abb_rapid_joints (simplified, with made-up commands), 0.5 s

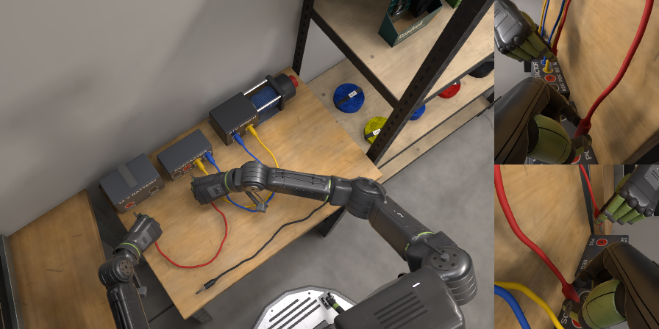R joints 50 10 -56 74 49 -45 -61, 609 57 47, 65 3 -76, -4 100 0, 3, tips 16 34 124, 16 59 126, 7 45 62, -10 43 56, -22 42 51. L joints 38 41 -33 77 85 -55 -101, 606 251 46, 65 -2 -76, 3 100 1, 4, tips 17 -34 124, 16 -60 126, 7 -46 62, -10 -43 56, -22 -42 51. Torso joints 467. Base. Camera 175 210 1408, 28 -21 -94, -58 -81 1
T_ROB_R: MoveAbsJ [49.5,10.4,-55.7,73.6,49.2,-45.1,-60.7], v10, fine, tool0;
T_ROB_R: g_MoveTo 3.0;
T_ROB_R: Set_thumb [15.8,34.1,124.0];
T_ROB_R: Set_index [15.5,59.5,125.8];
T_ROB_R: Set_middle [6.7,44.7,62.4];
T_ROB_R: Set_ring [-10.1,43.4,55.8];
T_ROB_R: Set_little [-21.8,41.5,51.1];
T_ROB_L: MoveAbsJ [37.9,40.9,-33.0,77.4,85.2,-54.6,-101.0], v10, fine, tool0;
T_ROB_L: g_MoveTo 3.5;
T_ROB_L: Set_thumb [16.9,-34.1,124.0];
T_ROB_L: Set_index [15.6,-59.6,125.6];
T_ROB_L: Set_middle [6.8,-45.7,62.1];
T_ROB_L: Set_ring [-10.1,-43.1,55.6];
T_ROB_L: Set_little [-22.0,-41.8,50.5];
Set_torso [467.4];
Set_base [0.0,0.0,0.0];

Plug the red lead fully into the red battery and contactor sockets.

T_ROB_R: MoveAbsJ [49.5,10.4,-55.7,73.5,49.3,-45.0,-60.8], v10, fine, tool0;
T_ROB_R: g_MoveTo 0.0;
T_ROB_R: Set_thumb [17.5,47.1,119.8];
T_ROB_R: Set_index [17.4,45.4,120.9];
T_ROB_R: Set_ring [-10.2,43.7,55.6];
T_ROB_R: Set_little [-21.2,40.8,51.3];
T_ROB_L: MoveAbsJ [38.1,40.7,-33.1,77.2,85.1,-54.6,-101.0], v10, fine, tool0;
T_ROB_L: g_MoveTo 0.0;
T_ROB_L: Set_thumb [16.9,-46.1,119.9];
T_ROB_L: Set_index [17.5,-47.2,121.5];
T_ROB_L: Set_middle [6.8,-45.7,61.9];
T_ROB_L: Set_ring [-10.3,-43.4,55.4];
T_ROB_L: Set_little [-21.6,-41.8,50.5];
Set_base [0.1,0.0,0.0];
